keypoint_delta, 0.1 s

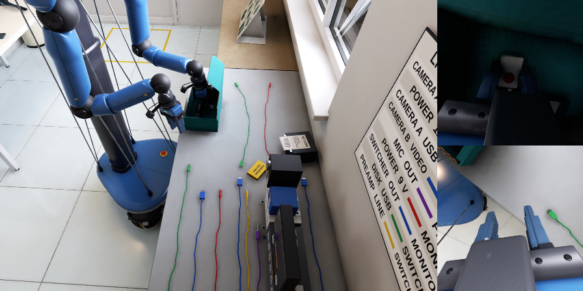R -168 872 860, 20 98 -7, 76 -20 -62, 43. L -44 959 1104, 26 97 -2, -9 0 -100, 33. Base. Camera 1720, 1 75 66, 100 -1 0

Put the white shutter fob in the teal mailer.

R500500500500500500500500500 L500500500498499486501500514 B500500500
